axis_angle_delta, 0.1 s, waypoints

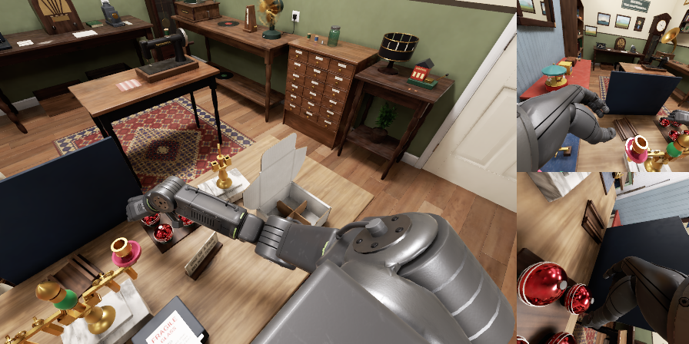R 645 -87 100, 55 -19 -81, 33 94 0, 49, tips 13 -3 104, 13 81 105, 5 37 63, -8 33 55, -18 33 50. L 460 344 341, 19 -72 -67, -97 -26 0, 26, tips 12 -20 105, 20 -58 105, 5 -59 105, -9 -34 55, -18 -33 50. Base. Head -43 45. Camera 112 -54 691, 51 -49 -71, -69 -73 0

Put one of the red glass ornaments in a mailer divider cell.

right position: 2.1 -0.8 -4.4; rotation: 0.95 0.30 0.11 0.5; gripper: 4.9; thumb: 0.0 0.0 0.0; index: 0.0 0.0 0.0; middle: 0.0 0.0 0.0; ring: 0.0 0.0 0.0; little: 0.0 0.0 0.0
left position: 0.0 0.0 0.0; rotation: 0.65 -0.76 -0.05 0.3; thumb: 0.0 0.0 0.0; ring: 0.0 0.0 -0.1; little: 0.0 0.0 -0.1
base: -0.1 0.0 0.0
head: 0.3 0.0
